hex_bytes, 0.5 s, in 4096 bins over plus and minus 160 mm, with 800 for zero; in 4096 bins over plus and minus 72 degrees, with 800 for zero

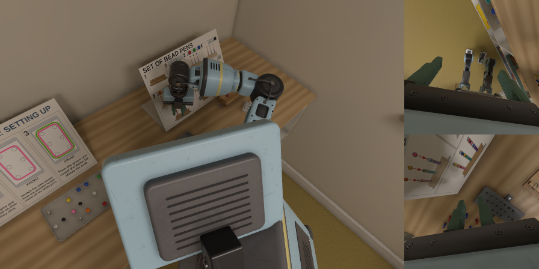R -29 833 650, 0 100 0, 100 0 2, 25. L -126 697 -63, 0 100 0, 5 0 100, 110. Base. Camera 1741, 7 83 55, 100 -8 0

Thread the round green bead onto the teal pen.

45834691E80080473AC69800800800800800800000800800800
